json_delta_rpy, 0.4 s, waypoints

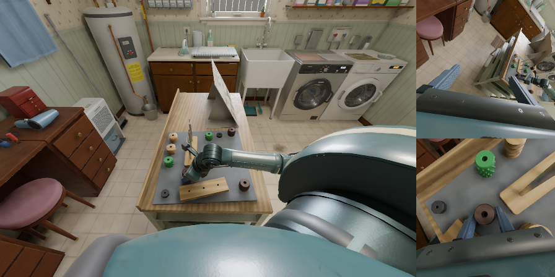R 436 -156 28, 44 29 -85, 56 -83 1, 43. L 355 413 346, 65 -41 -64, -23 -91 35, 110. Base. Head -32 44. Camera 99 -44 573, 61 -38 -70, -54 -84 0

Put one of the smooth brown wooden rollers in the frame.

{"right": {"position": {"x": -1.1, "y": -1.9, "z": 10.9}, "rotation": {"roll": 0.0, "pitch": 0.0, "yaw": -0.1}, "grip": 0.32}, "base": {"forward": 0.0, "left": 0.1, "turn_left": 0.0}, "head": {"pan": 0.1, "tilt": 0.0}}
